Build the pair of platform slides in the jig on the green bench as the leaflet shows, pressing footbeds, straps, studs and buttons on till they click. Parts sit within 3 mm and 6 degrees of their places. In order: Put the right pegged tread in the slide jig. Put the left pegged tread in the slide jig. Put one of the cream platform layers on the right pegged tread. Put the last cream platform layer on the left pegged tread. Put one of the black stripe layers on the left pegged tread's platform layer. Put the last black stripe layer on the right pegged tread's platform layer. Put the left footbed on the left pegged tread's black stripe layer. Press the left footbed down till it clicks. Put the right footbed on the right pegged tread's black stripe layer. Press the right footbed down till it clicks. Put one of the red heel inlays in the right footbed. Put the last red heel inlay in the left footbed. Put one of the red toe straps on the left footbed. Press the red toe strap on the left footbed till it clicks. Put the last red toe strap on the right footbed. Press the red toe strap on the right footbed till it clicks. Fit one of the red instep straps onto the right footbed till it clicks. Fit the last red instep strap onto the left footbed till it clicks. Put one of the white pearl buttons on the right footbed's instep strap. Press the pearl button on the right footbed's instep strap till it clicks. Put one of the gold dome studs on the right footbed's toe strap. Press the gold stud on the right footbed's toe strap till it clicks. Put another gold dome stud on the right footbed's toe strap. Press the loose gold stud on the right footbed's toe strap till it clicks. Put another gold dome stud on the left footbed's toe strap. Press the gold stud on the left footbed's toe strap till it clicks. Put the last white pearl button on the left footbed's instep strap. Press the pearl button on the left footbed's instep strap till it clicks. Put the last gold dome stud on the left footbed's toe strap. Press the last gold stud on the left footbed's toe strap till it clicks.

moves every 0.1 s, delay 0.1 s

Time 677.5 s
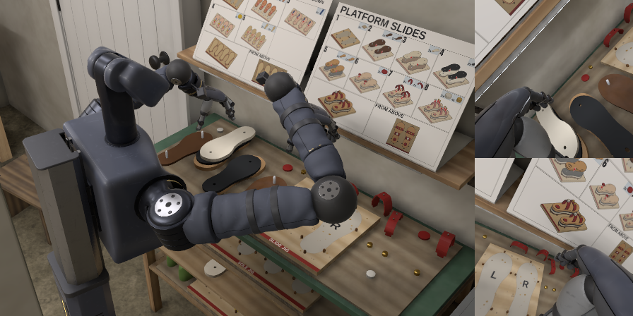C536 R545713556500600500586500551096t515488623i521606624m504606625r487607622l472604602e546688469 L483745631500600500414500448096t515512623i521394624m504394625r488393622l472396602e403742651

hold
R500501499501502503500 L497496499499501500500e496494502
R501501498502504507500 L492490497498503501500e490484506
R502503497503508513500 L486480496498506501500e483470508
R502504496505513519500 L482469496499509500500e477463508
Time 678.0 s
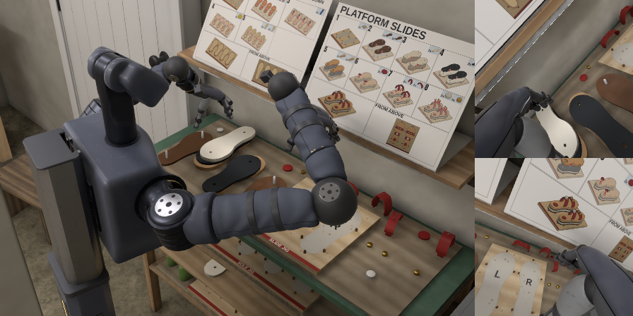C536 R545714556489599503588508546096t515488623i521606624m504606625r487607622l472604602e547690468 L479741630499600498412498453096t515512623i521394624m504394625r488393622l472396602e399736654

R502506494507516525500 L479457497500510498500e473459506
R502508493508518529500 L478449498502510495500e475465503
R503508493508520531500 L479449499503509494500e483474500
R503508494507521532500 L481454500503508495500
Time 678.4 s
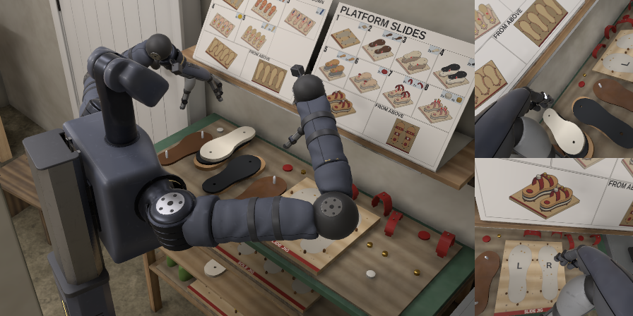C536 R544717554453586522588541524096t515488623i521606624m504606625r487607622l472604602e547696462 L471721629505600501406505466096t515512623i521394624m504394625r488393622l472396602e390721655

R502509496507521532500 L485464501502506496500
R502510497506522531500 L490475501501504497500e494491500
R502509497506522531500 L494485500501502498500e495491499
R501509497506521532500
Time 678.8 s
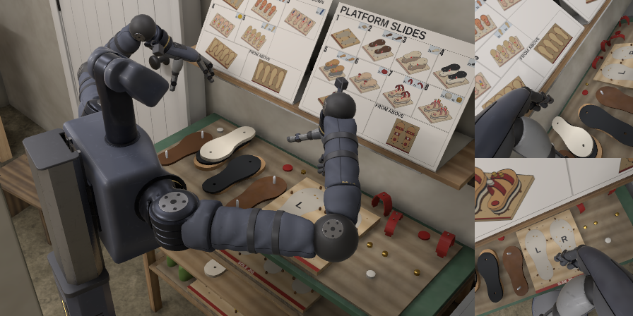C536 R544719553431554549563577505096t515488623i521606624m504606625r487607622l472604602e546705455 L466709630510599503404511472096t515512623i521394624m504394625r488393622l472396602e387716655

R501509498505521532500
R501509499504521531500
R500508500504522531500
R499508501504522532500
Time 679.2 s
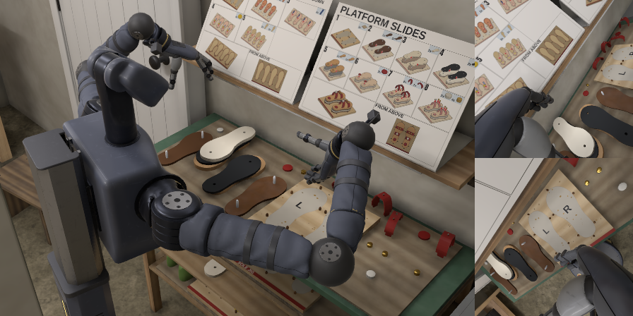C536 R545722554435516574521598497096t515488623i521606624m504606625r487607622l472604602e543713447 L466709630510599503404511472096t515512623i521394624m504394625r488393622l472396602e387716655

R498508501504521532500
R498507502504521532500
R499507503503521532500e488508479
R499506504501522531500
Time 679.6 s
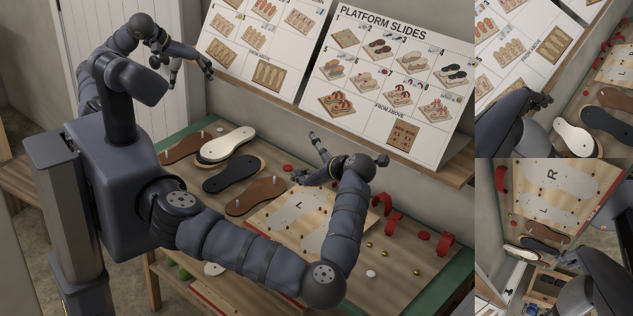C536 R545724556462485591472596504096t515488623i521606624m504606625r487607622l472604602e538719438 L466709630510599503404511472096t515512623i521394624m504394625r488393622l472396602e387716655

R499506505500522531500
R500506507500522531500
R501506507500522531500
R501505507500521531500
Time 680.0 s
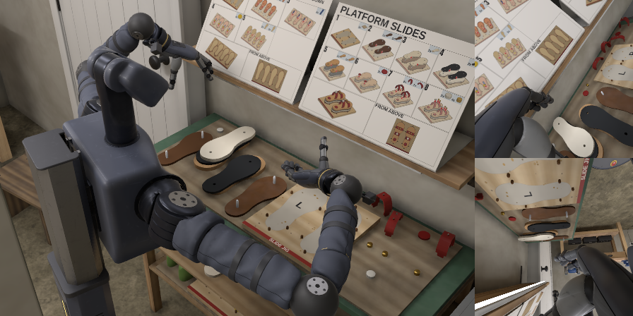C536 R547726559505477597435573521096t515488623i521606624m504606625r487607622l472604602e534720432 L466709630510599503405511472096t515512623i521394624m504394625r488393622l472396602e387716655

R500503506500520532500
R500502506500520533500
R501502505501519534500
R501503503502517534500
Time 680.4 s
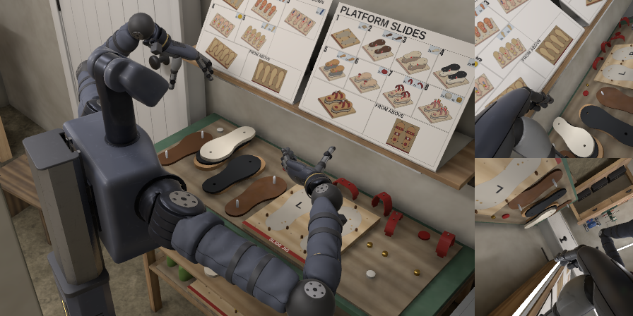C536 R549727561542488590417535544096t515488623i521606624m504606625r487607622l472604602e533720430 L466709630510599503405511472096t515512623i521394624m504394625r488393622l472396602e387716655

R502504501502517534500
R504503500502516535500
R505502500502516535500
R506502500502516534500
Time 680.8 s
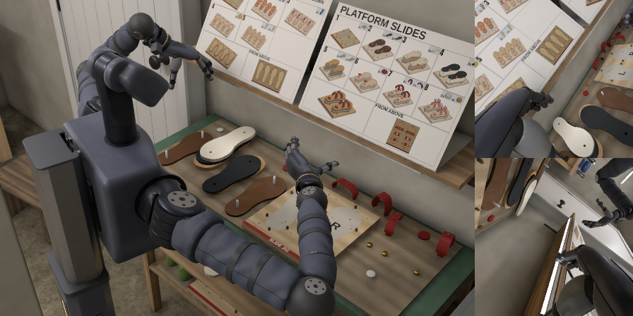C536 R551730561563514576424490565096t515488623i521606624m504606625r487607622l472604602e533717430 L466709630510599503405511472096t515512623i521394624m504394625r488393622l472396602e387716655

R507501499502517534500
R506500499502517534500
R505499498501518533500
R504500497499519533500
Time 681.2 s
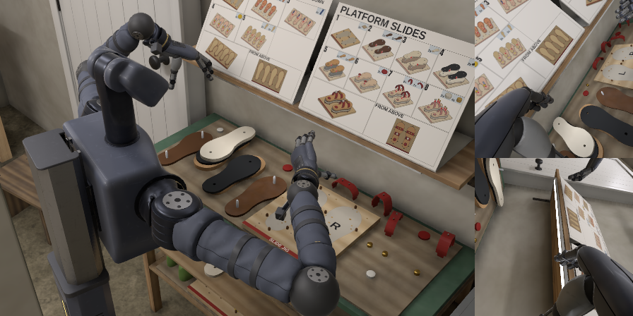C536 R554731560566546560458457580096t515488623i521606624m504606625r487607622l472604602e535711432 L466709630510599503405511472096t515512623i521394624m504394625r488393622l472396602e387716655

R503500496497520533500
R501500494496521532500
R498499490495521531500
R496498488494521530500
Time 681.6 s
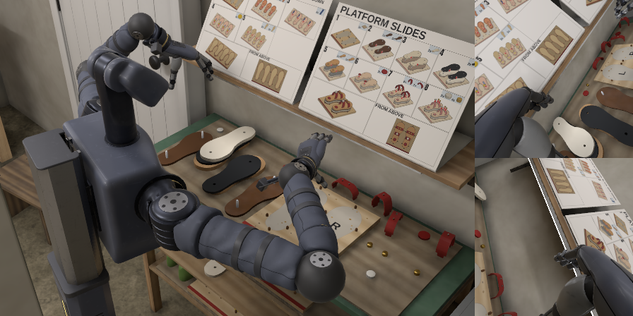C536 R554733556550578538508452587096t515488623i521606624m504606625r487607622l472604602e538705436 L466709630510599503405511472096t515512623i521394624m504394625r488393622l472396602e387716655

R493496486492522529500
R490495484492522528500
R489495484492521524500
R490496486493519520500
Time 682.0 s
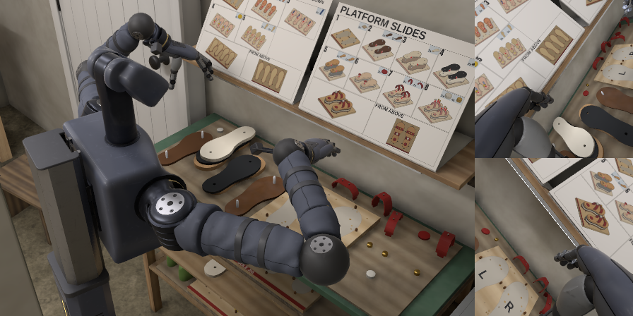C536 R549732549523596516552474582096t515488623i521606624m504606625r487607622l472604602e540698441 L466709630510599503405511472096t515512623i521394624m504394625r488393622l472396602e387716655

R492497489494516516500
R494499492496511511500
R497499495498506506500
R499499498499503502500
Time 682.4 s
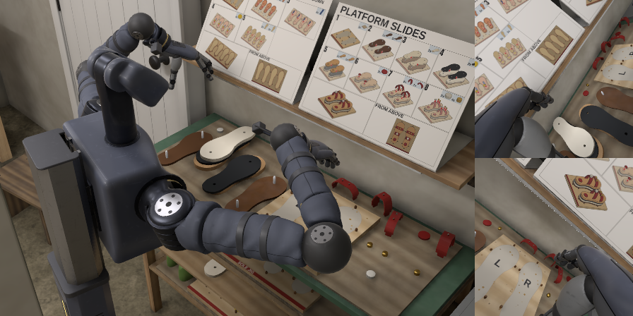C536 R546731545507599508569489572096t515488623i521606624m504606625r487607622l472604602e540696443 L466709630510599503405511472096t515512623i521394624m504394625r488393622l472396602e387716655

hold
hold
hold
R500504500e500503500 L500504500e499504500
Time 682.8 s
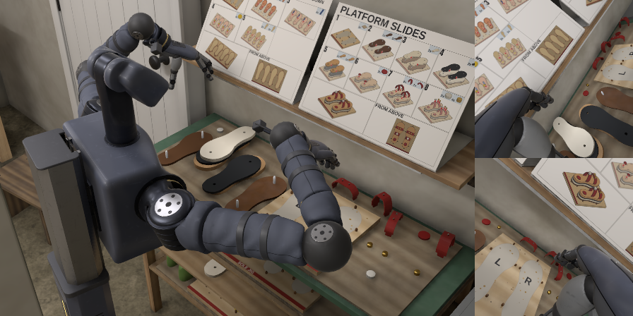C536 R546731545507599508569490571096t515488623i521606624m504606625r487607622l472604602e541695444 L466709630510599503405511472096t515512623i521394624m504394625r488393622l472396602e387716655

R500511500e500510500 L500510500e499510500
R500517500e500517500 L500517500e499517500
R501522500e500521500 L500522500e496520499
R501525500e500522499 L500525500e492519497
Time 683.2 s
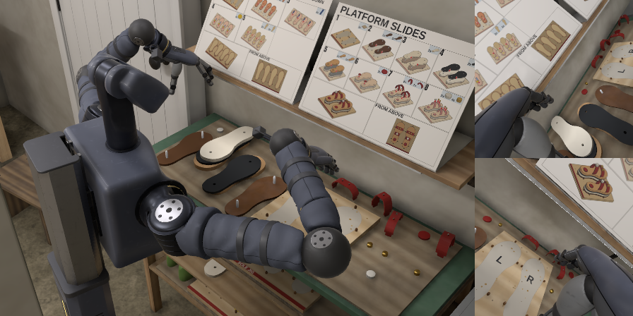C536 R546738545507599508569490571096t515488623i521606624m504606625r487607622l472604602e541702444 L466716630510599503404511472096t515512623i521394624m504394625r488393622l472396602e386722655

R500522500e500520500 L500521500e495518498
R499517500e500518500 L500517500e499518500
R499517500e500518500 L500518500e500519500
R500518500e500518500 L500518500e500519500
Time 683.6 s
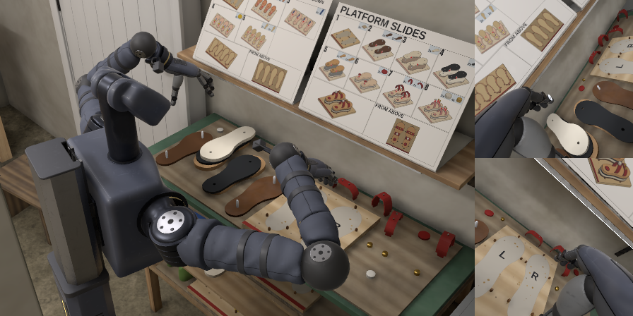C536 R546747545507599508569489571096t515488623i521606624m504606625r487607622l472604602e541710444 L466725630510599503405511472096t515512623i521394624m504394625r488393622l472396602e384730654

R500517500e500517500 L500517500e499517500
R500517500e500517500 L500517500e500517500
R500517500e500517500 L499517500e501518500
R500518500e500518500 L500517500e500518500
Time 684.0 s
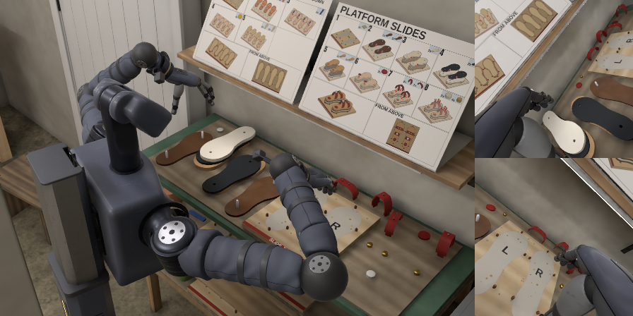C536 R546755545507599508569489571096t515488623i521606624m504606625r487607622l472604602e541718444 L466732630510599503405511472096t515512623i521394624m504394625r488393622l472396602e384738654

R500516500e500517500 L500517500e500517500
R500516500e499517500 L500516500e501517500
R500519500e500519500 L500519500e500520500
R500518500e500519500 L500518500e501519500
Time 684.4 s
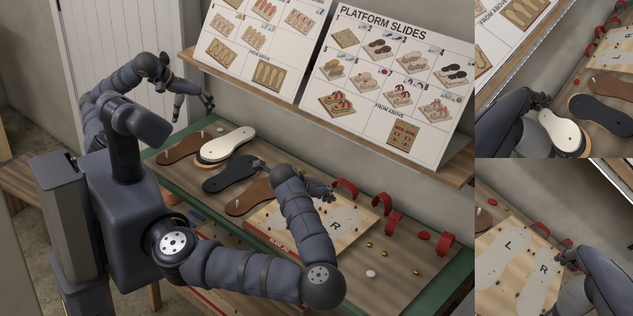C536 R546763545507599508569490571096t515488623i521606624m504606625r487607622l472604602e541726444 L466740630510599503405511472096t515512623i521394624m504394625r488393622l472396602e384746654

R500515500e499517500 L500515500e504519501
R500511499e499514500 L500510500e508518503
L500505500e506510502
hold
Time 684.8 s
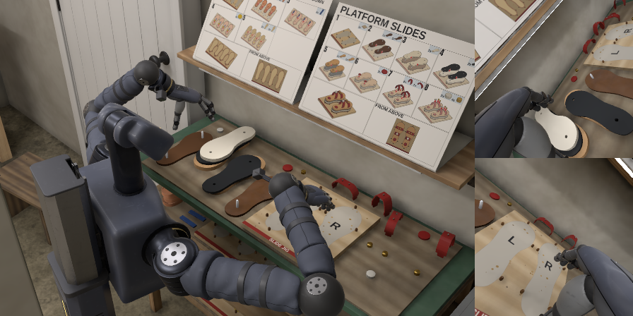C536 R546767545507599508569490571096t515488623i521606624m504606625r487607622l472604602e540731444 L466745630510599503405511472096t515512623i521394624m504394625r488393622l472396602e387752655

hold
hold
hold
B500500501
B499500507
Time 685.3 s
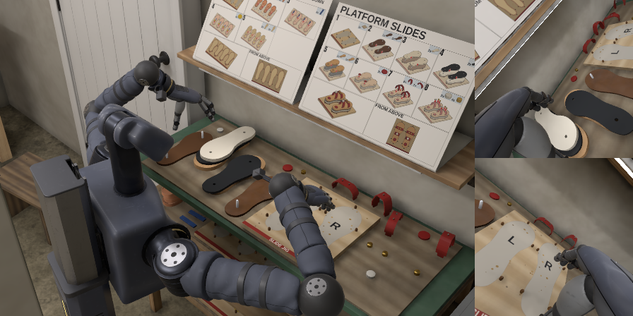C536 R546767545507599508569489571096t515488623i521606624m504606625r487607622l472604602e541731444 L466745630510599503405511472096t515512623i521394624m504394625r488393622l472396602e387752655

B498500518
B497500532
R499500502 L498500500 B496500545
B495500555
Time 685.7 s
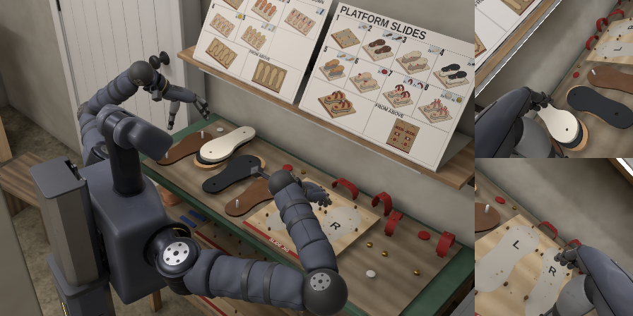C536 R543767552507599508564489576096t515488623i521606624m504606625r487607622l472604602e546731454 L458745632510599504407510466096t515512623i521394624m504394625r488393622l472396602e374752651

B494500563
L499500500 B494500570
B493499574
R499500501500499500500 B493499576
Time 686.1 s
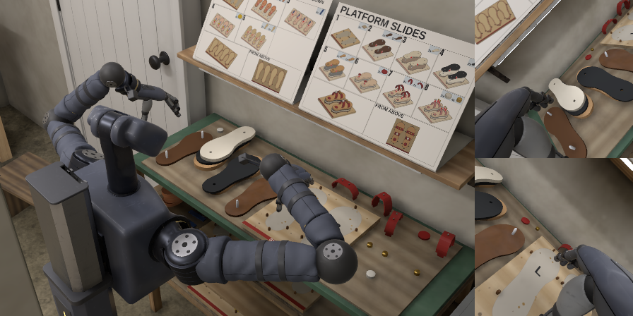C536 R532767574505599509548490587096t515488623i521606624m504606625r487607622l472604602e554731479 L432745635509599506415511448096t515512623i521394624m504394625r488393622l472396602e345752636

B493499574
B493499571
R501500499 B494500565
B495500557
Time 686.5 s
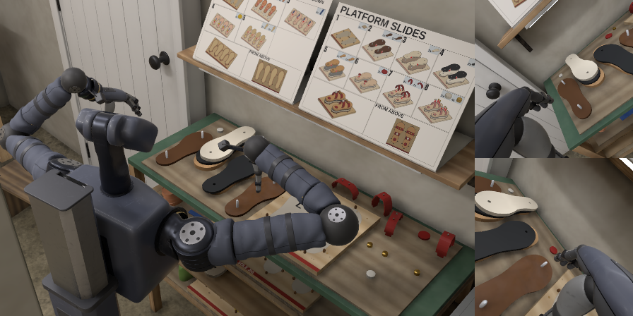C536 R514767595503599510527490596096t515488623i521606624m504606625r487607622l472604602e557731506 L404745632508599507429511431096t515512623i521394624m504394625r488393622l472396602e319752614

B496500547
B496500536
R501500499 L501500500 B497500523
R501500499500501500500 B499500510
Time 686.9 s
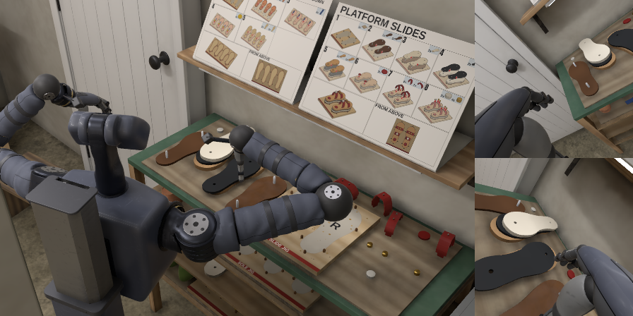C536 R502767605501599510514490598096t515488623i521606624m504606625r487607622l472604602e557731520 L388745627507599508438511422096t515512623i521394624m504394625r488393622l472396602e308752601

R502500499 L502500500
L502500501
hold
hold
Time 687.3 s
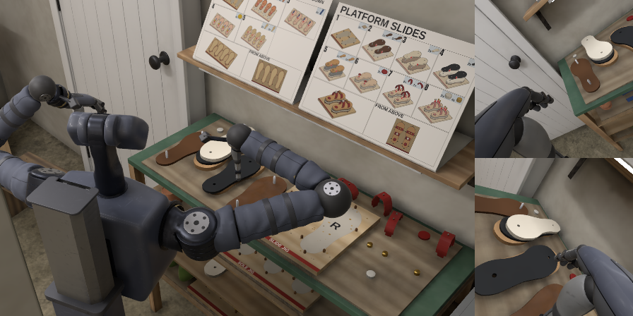C536 R502767605501599510514490598096t515488623i521606624m504606625r487607622l472604602e557731520 L387745627506599508439510421096t515512623i521394624m504394625r488393622l472396602e308752601

hold
hold
hold
Rr500499500
Ri501500500m501500500r500482501l500494503
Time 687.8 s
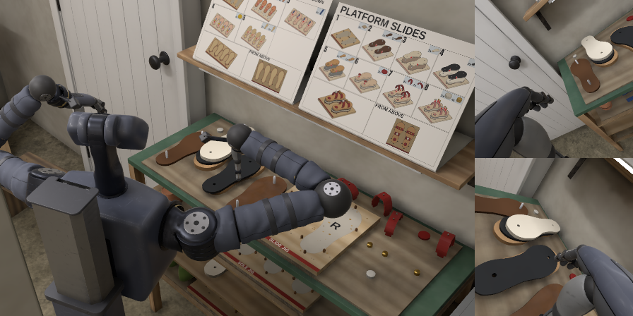C536 R502767605501599510514490598096t515488623i521606624m504606625r487607622l472604602e557731520 L387745627506599508439511422096t515512623i521394624m504394625r488393622l472396602e308752601

Ri502500500r501452490l503467506
Rm502500500r502437461l507440489
Ri502500500r502455449l507442460
Rr502481459l503469455
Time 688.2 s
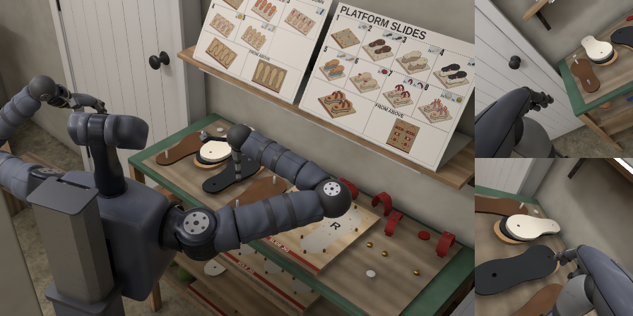C536 R502767605501599510514490598096t515488623i523606624m506606625r489542588l478545593e557731520 L387745627506599508439511422096t515512623i521394624m504394625r488393622l472396602e308752601

Rr501497482l500495470
Rr500499496l500501489
Rr500500495l501500495
Li499500500m500505500r500501500
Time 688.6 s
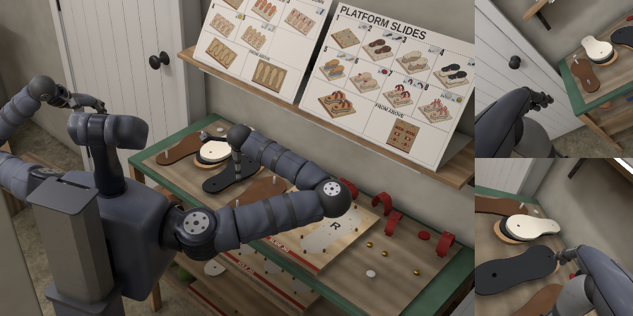C536 R502767605501599510514490598096t515488623i524605624m506606625r490540570l478539561e557731520 L387745627506599508439511422096t515512623i521394624m504394625r488393622l472396602e308752601

Li497500500m500529496r500518501l500505503
Li496500500m501554477r500547490l503533506
Li495500500m502553460r502563461l507560489
Lm502533455r502546449l507558460
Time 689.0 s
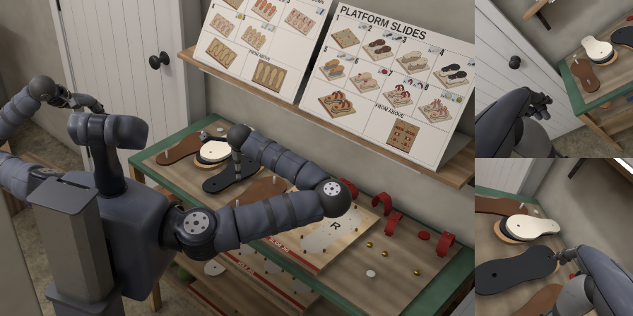C536 R502767605501599510514490598096t515488623i524605624m506606625r490540566l479539559e557731520 L387745627506599508439511422077t515512623i517395624m505445605r488440611l476429608e308752601

Lm501511470r502520460l503532456
Ll501506468
Ll500499488
Lr500500498
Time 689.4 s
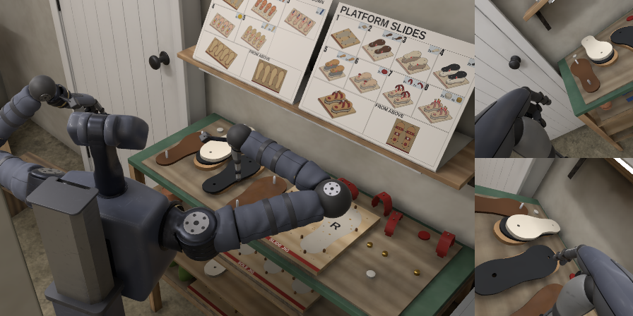C536 R502767605501599510514490598096t515488623i524605624m506606625r490540566l479539559e557731520 L387745627506599508439511422072t515512623i515395624m506456575r490460571l478461562e308752601

Lr500499495l501500498
Lr500500498
Lr500500498
Lr500500498
Lr500500498
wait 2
